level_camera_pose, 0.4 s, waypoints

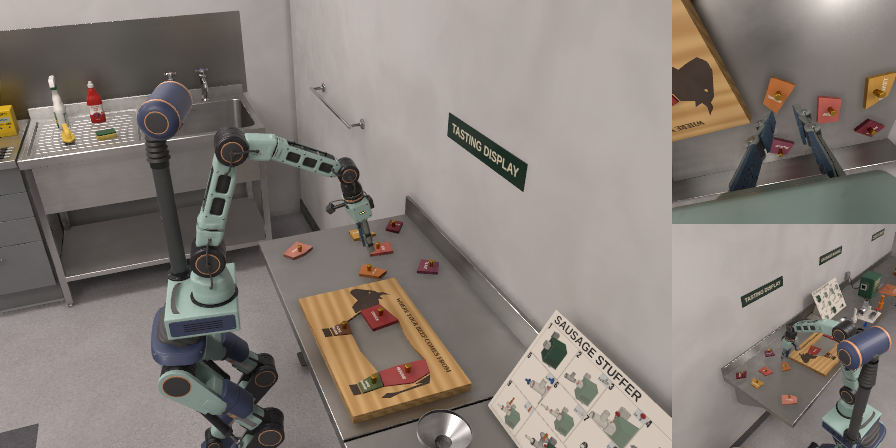R 79 1028 1627, 23 97 8, -33 0 94, 34. Base. Camera 1142, -1 50 86, 100 2 0
R520757657523597508467500594034 B500500500

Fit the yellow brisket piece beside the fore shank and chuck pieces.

R515760697534594500501500600034
